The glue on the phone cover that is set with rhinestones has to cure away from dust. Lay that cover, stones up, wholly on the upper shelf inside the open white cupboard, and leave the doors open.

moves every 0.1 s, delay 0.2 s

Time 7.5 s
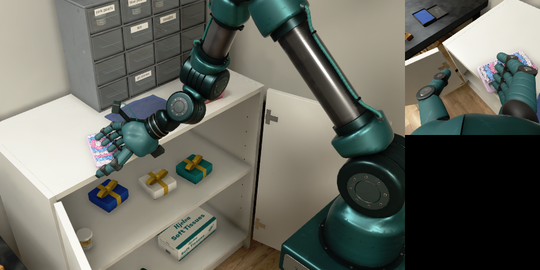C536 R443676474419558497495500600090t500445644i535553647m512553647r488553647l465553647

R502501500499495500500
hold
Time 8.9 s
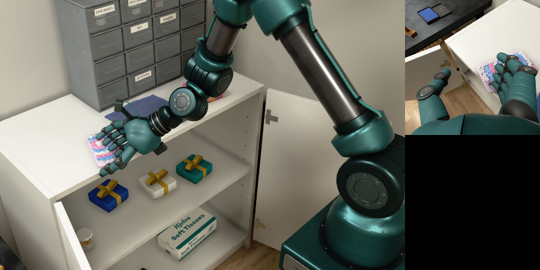C536 R443675474419559497496500600090t500445644i535553647m512553647r488553647l465553647

R497500501500506500500
R497500502500508500500
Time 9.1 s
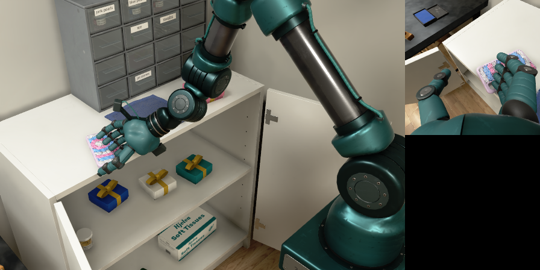C536 R442675475419559501501500600090t500445644i535553647m512553647r488553647l465553647

R495500502500511500500
R494501502500513499500
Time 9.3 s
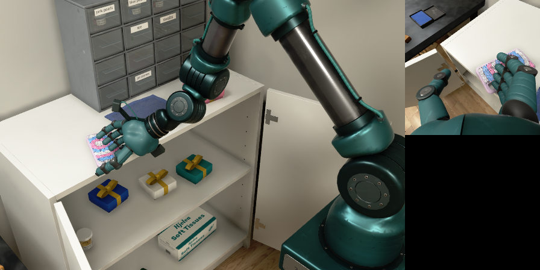C536 R442675475419559505506500600090t500445644i535553647m512553647r488553647l465553647

R492501503500516499500
R492501505500518500500
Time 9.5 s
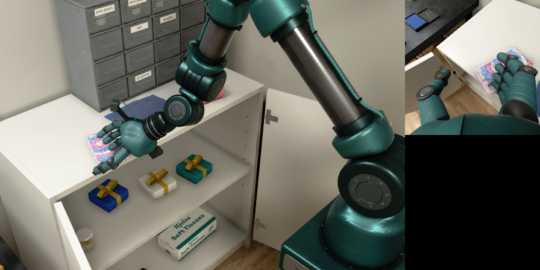C536 R441676476420559512515500599090t500445644i535553647m512553647r488553647l465553647

R491501505500520500500l500500499
R492501506501520500500
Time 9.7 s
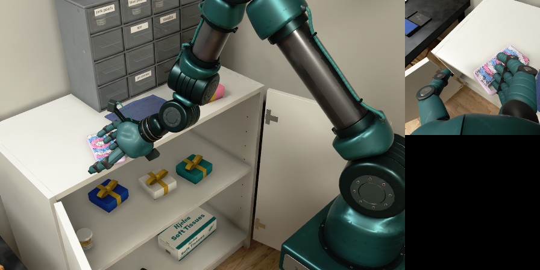C536 R439676477422559522527501596090t500445644i535553647m512553647r488553647l465553647

R492502506501520500500
R492501507500520500500l500501500
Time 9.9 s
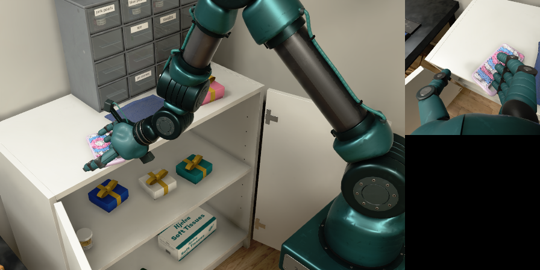C536 R438676478425559529537501593090t500445644i535553647m512553647r488553647l465552647

R492501508500521500500
R493501509500521500500
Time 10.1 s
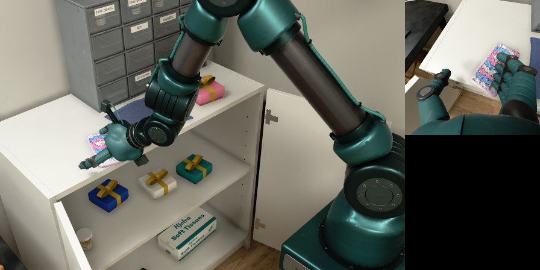C536 R436676479429559539549500587090t500445644i535553647m512553647r488553647l465552646

R493502509501520500500l500501500
R493502510501520500500
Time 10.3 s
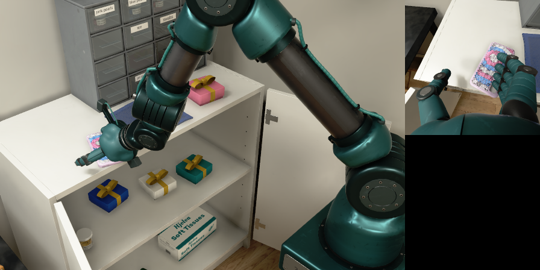C536 R435676482438559551564501577090t500445644i535553647m512553647r488553647l465553646

R493501511501521500500
R495501510
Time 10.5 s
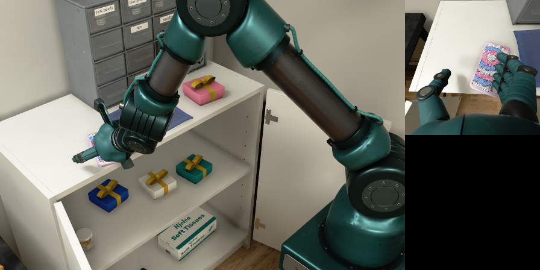C536 R433676484445559559573500568090t500445644i535553647m512553647r488553647l465553646

R499502506500497500500l500500501
R502501503500485500500
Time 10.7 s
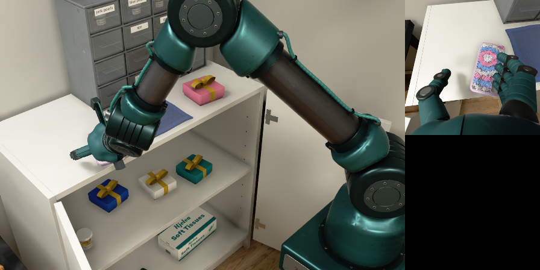C536 R432676486452559565581500559090t500445644i535553647m512553647r488553647l465554646

R504501500500480500500
R504501500500479501500
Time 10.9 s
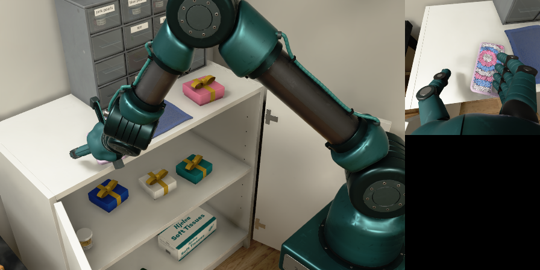C536 R432676487449559562577500564090t500445644i535553647m512553647r488553647l465554646

R505501500500480501500
R505501500499480501500
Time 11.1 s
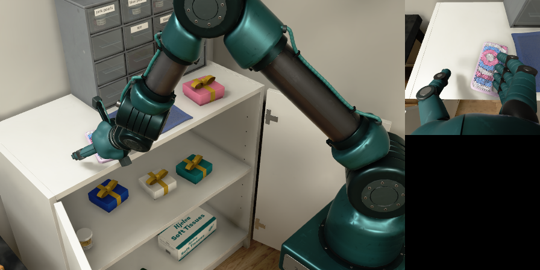C536 R433676486441559555567499574090t500445644i535553647m512553647r488553647l465554647

R506501499499479500500l500498500
R506501500499479501500
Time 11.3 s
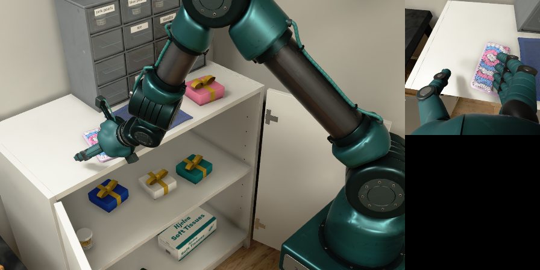C536 R434676486432559545554499584090t500445644i535553647m512553647r488553647l465554647

R507501500499479501500
R507501502499479501500
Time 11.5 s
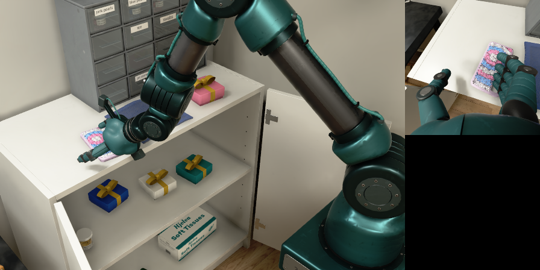C536 R435676486427559535542499591089t500445644i535553647m512553647r488553647l465554647

R507501502499479501500
R507501502499479501500
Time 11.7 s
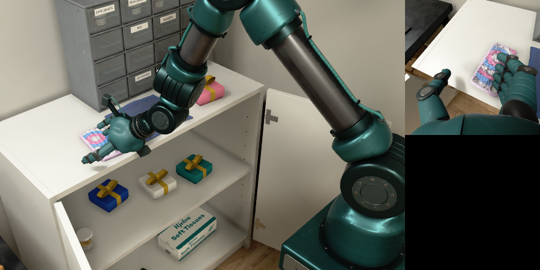C536 R436676486423559524529499596089t500445644i535553647m512553647r488553647l465553647

R507501503498479501500l500499500
R508500504498479501500
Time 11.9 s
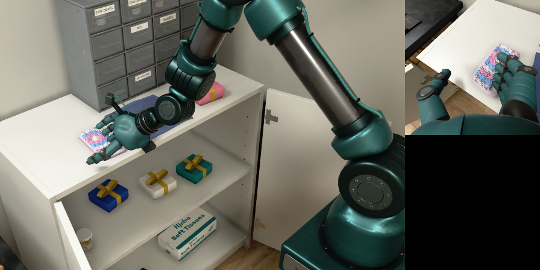C536 R438676486420559514516498599089t500445644i535553647m512553647r488553647l465553647

R508500504498479502500
R507501505499479502500
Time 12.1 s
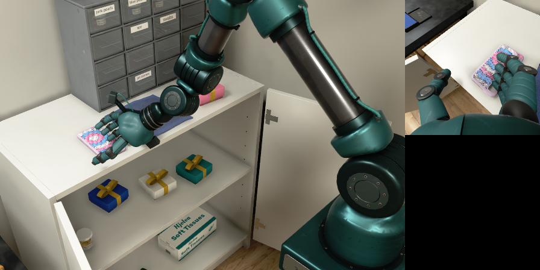C536 R439676486419559502502499600089t500445644i535553647m512553647r488553647l465553647

R507501506499480501500
R507501505499481501500
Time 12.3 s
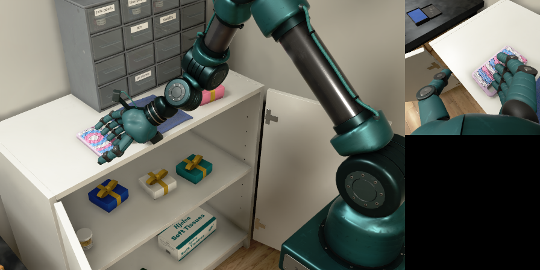C536 R441676487419558490488499599089t500445644i535553647m512553647r488553647l465552647

R507500505499484501500
R505501505499487501500
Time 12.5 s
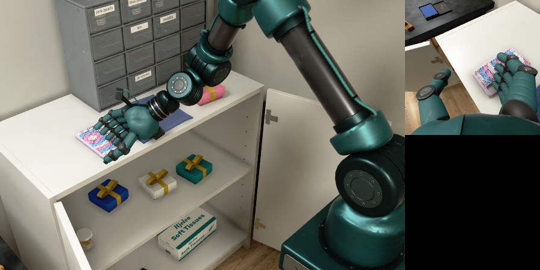C536 R442676488421558483478499598089t500445644i535553647m512553647r488553647l465552647

R503501504499491500500
R502501503499494500500
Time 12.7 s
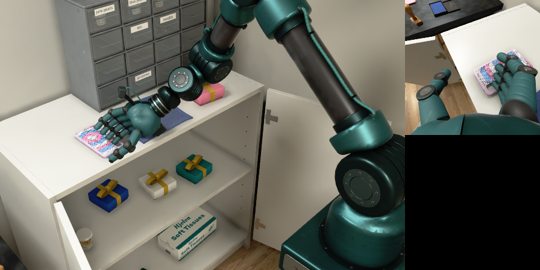C536 R443676489423558473466499594089t500445644i535553647m512553647r488553647l465552647

R501501501499496500500l500501500
hold
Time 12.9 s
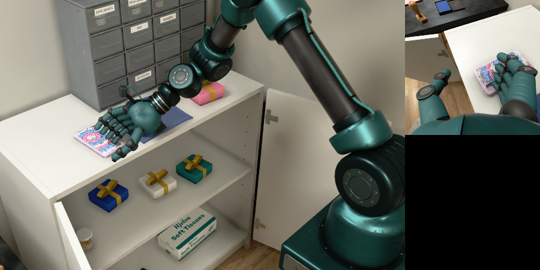C536 R444676489424558470462499593089t500445644i535553647m512553647r488553647l465552647

R500501500
hold
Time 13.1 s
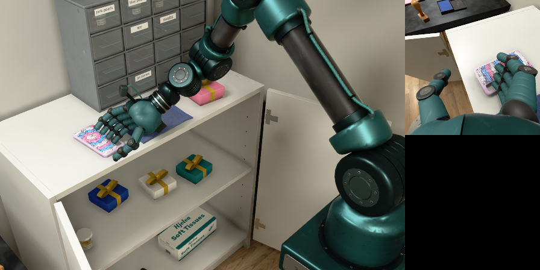C536 R444676489425558468461500592090t500445644i535553647m512553647r488553647l465553646

hold
R499500498499503500500
R499499496499507500500
